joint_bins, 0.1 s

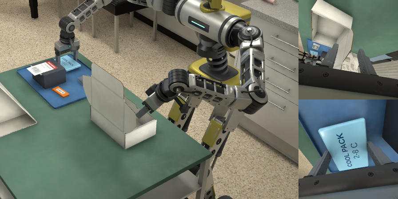R joints 95 72 -121 76 90 -66 93, 421 -543 28, -1 -14 -99, 100 3 -1, 84. L joints 66 44 -47 83 94 -86 -40, 539 190 210, 15 -56 -81, 96 29 -2, 46. Torso joints 400. Base. Camera 1344 1138 1093, -55 -63 -56, -77 63 4

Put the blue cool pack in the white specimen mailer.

133 131 131 131 126 121 128 173 128 128 128 128 128 128 128 107 128 128 128 128
